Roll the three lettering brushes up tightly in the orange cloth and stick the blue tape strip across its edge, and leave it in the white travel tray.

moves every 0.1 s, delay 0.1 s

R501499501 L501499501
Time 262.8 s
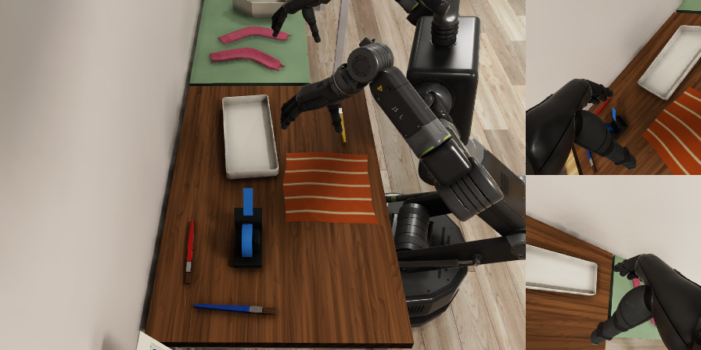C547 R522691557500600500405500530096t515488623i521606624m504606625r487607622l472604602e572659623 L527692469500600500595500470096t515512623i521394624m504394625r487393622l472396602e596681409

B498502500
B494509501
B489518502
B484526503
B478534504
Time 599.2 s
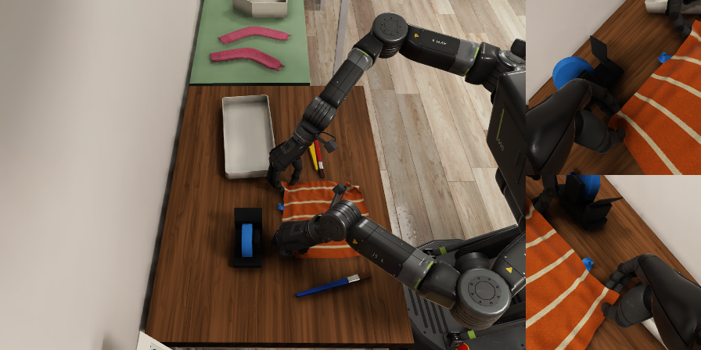C547 R514763485503600492407500462021t515529624i523565625m506565625r490540566l478540559e585691557 L517763432503600508595500470022t515472624i523435625m506435625r490459564l478460559e601718372

Lt500499500r500500502
hold
R501498501l501499501 L501497500l500501501
R501491502 L500490498
R500483504t500496500i500504500m500503500 L500482497
R501479506t500494500i500506500m500505500 L501479496
R505479507499499500500t500495500 L505480495t500504500i500497500m500496500
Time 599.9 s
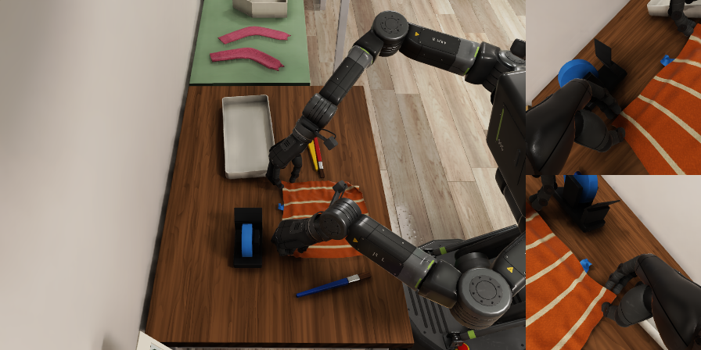C547 R514759486503600492407500462024t515527624i524566625m506566625r490540566l479539560e586689558 L517759431502600508595500470021t515471624i523435625m507435625r490459566l479461560e601716371

R515478511500498500500 L515479492500501500500t500505500i500495500m500494500
R526478514500497500500e515483524 L526477489500502500500
R532477516500497500500e517482526 L533477488500503500500
R535478517500497499500e519486527 L536477487500503500500e521490477
R534480517500497499500e520490528 L536480487500503499500e522490478
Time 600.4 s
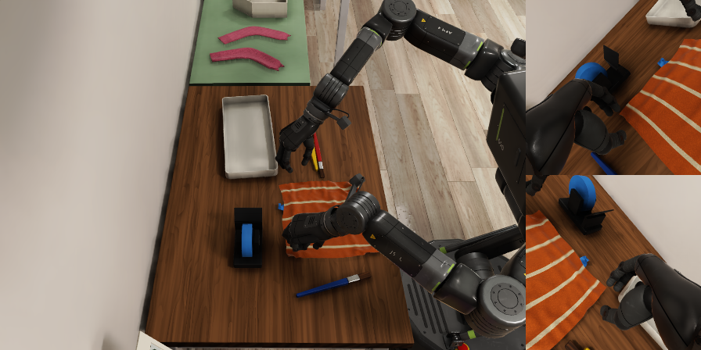C547 R525748493503600492409499458031t515524624i524570625m506570625r490540566l479539560e593682571 L528748426502600508594501467031t515476624i523430625m507430625r490459566l479461560e610712361

R533478517499497500500e522489527 L535478488500503499500
R535480517500497499500 L536479488500503499500
R532480515500497499500 L533479488500503500500
R520487510 L522487492
R507495504 L508495497500501499500
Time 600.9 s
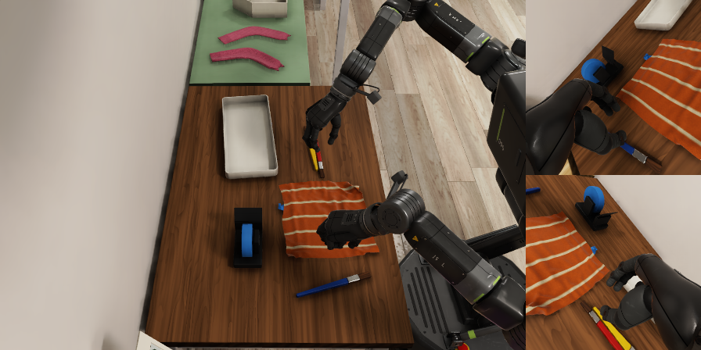C547 R542737501504600492411499454031t515524624i524570625m506570625r490540566l479539560e604677584 L546737419502600508593501463031t515476624i523430625m507430625r490459566l479461560e622707351

hold
L499500501
hold
hold
R502498501 L502498501
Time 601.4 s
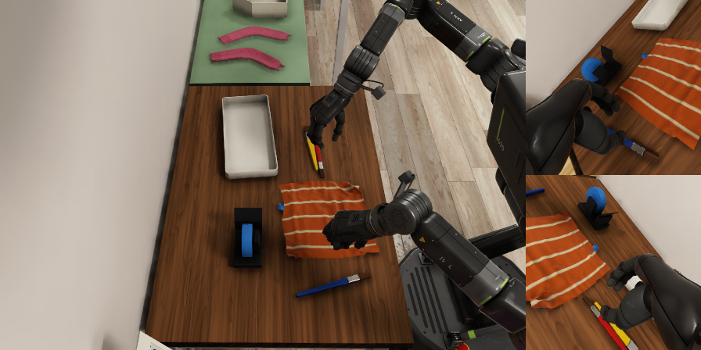C547 R543737502504600492412500453031t515524624i524570625m506570625r490540566l479539560e604677584 L546737419504600508593500462031t515476624i523430625m507430625r490459566l479461560e622707351

R502498501 L502498501
hold
hold
hold
R500512516502507501500t500496500i500503500m500504500 L500500499500492500500t500503500i500497500m500498500
R498526532504515501500 L499502497499484500500
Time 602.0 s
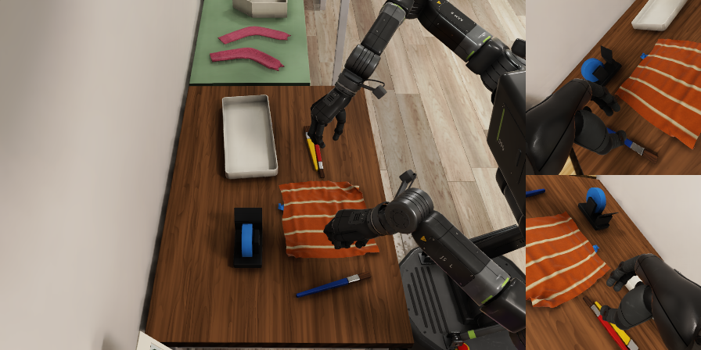C547 R543737502504600492411500454031t515524624i524570625m506570625r490540566l479539560e605678585 L547737419503600508593500463031t515476624i523430625m507429625r490459566l479461560e622707351

R498533539504519501500 L499502498499481499500
R498532538504519501500e506508510 L499502498499480499500
R498530534504517502500 L499502498499481500500
R499527528504514502500 L499502497499481500500
R500521517502508501500 L499502497499481499500
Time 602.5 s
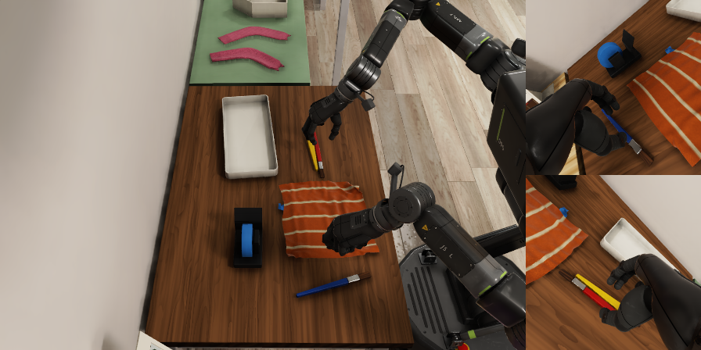C547 R541754522500600498401500485038t515520624i524573625m506574625r490540566l479539560e608684590 L546739417501600508600499498036t515479624i523427625m507428625r490459566l479461560e619707353

R501516507501503500500 L499502498499480499500
R501513501 L499502497499480500500
R501512499 L499503497499481500500e490496508
R501507499e497506499 L499503497499481499500
R500502500e499506501 L499502497499481499500
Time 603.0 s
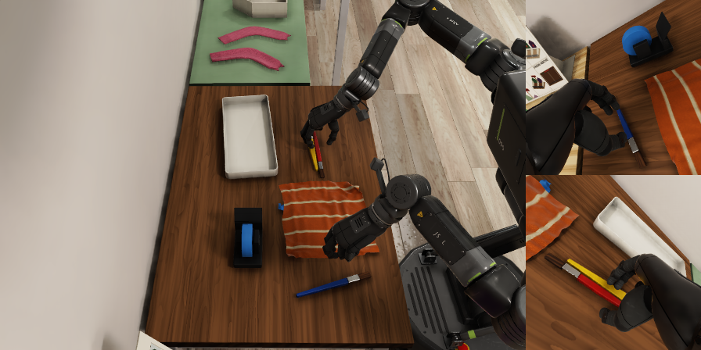C547 R541763525500600500401500490038t515520624i524573625m506574625r490540566l479539560e607687590 L544741416500600507594498534036t515479624i523427625m507428625r490459566l479461560e613706357

R497500500e498506500 L499503497499481499500
R493500500e497505499 L498502497499481500500
R491500500i500501500 L498502498499481499500
R491500499i500502501 L498502497499481499500
R492500499 L499502497499481499500e488497513
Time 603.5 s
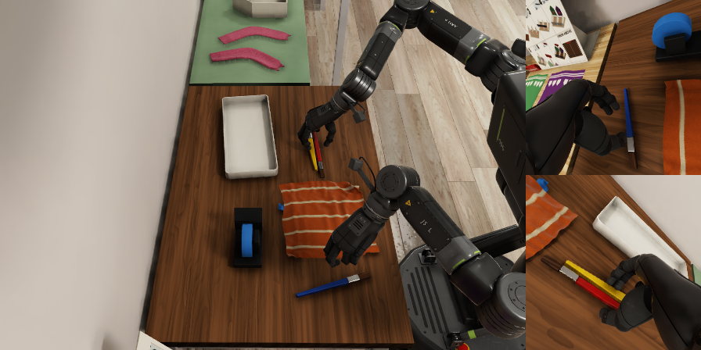C547 R538763524500600500401500490038t515520624i524573625m506573625r490540566l479539560e605689589 L543742414499600506576497564036t515479624i523427625m507428625r490459566l479461560e607706364

R493497499t500503500i500498500m500498500 L499503497499481499500e490489511
R497492497t500505500i500494499m500495500 L499502497499481500500e490483512
R501488495 L499502498499481500500e491481512
R506489492500501500500t500502500i500498500m500499500 L499502497499481499500e490481515
R509492490500502500500t501506499i500497500m500498499r500501498l500501498 L499502497499481499500e491481515
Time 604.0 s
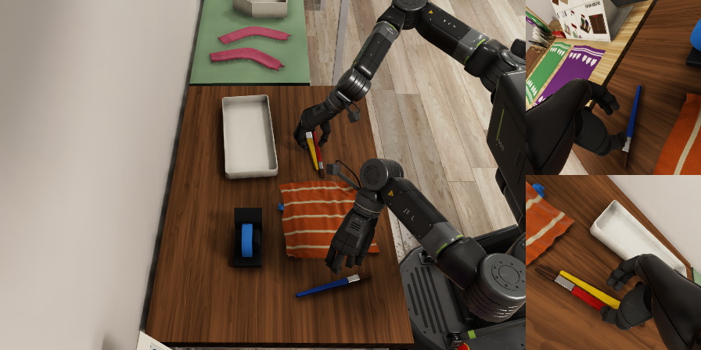C547 R536760523500600500401500490030t515524624i524569625m506569625r490540566l479539560e604688587 L542744413498600504549497587036t515479624i523427625m507428625r490459566l479461560e602698370

R509494489500503500500t500499500i500501500m500499500r500501500l500501500 L499502497499481499500e491481516
R509494490t500505499i500498499m500496499r500500499l500500499 L499502497499481499500e492482516
R506496494500501500500t500498501i500501501m500500501r500500501l500500501 L499502497499481499500e492483517
Rt500503500i500498500m500499500r500499500 L499502497499480500500e493484517
Rt501507498i500496499m500498499r500500497l500500498 L499503497499481500500e493484518
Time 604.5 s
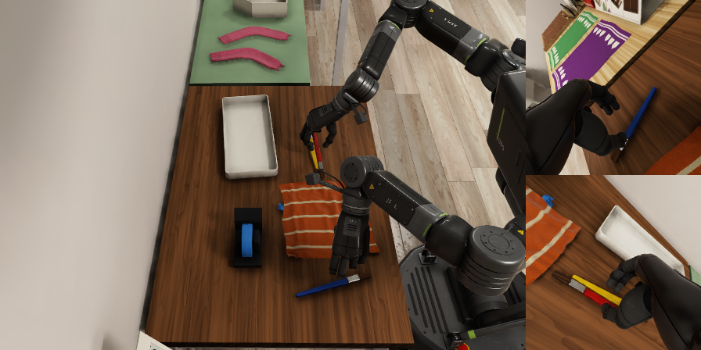C547 R539758518500600500400500493026t515527624i524569625m506567625r490540566l479539559e603686586 L541746411499600502515498599036t515479624i523427625m507428625r490459566l479461560e598688378

Rt500498500i500501500m500501500r500500501l501500500 L499502498500481499500e492486520
Ri500502501r500500501 L499502498500481499500e492487521
Ri500503501l500500501 L499502498499481500500e493491519
Rl500500501 L500504497499484500500
L500507497500487499500e494504510
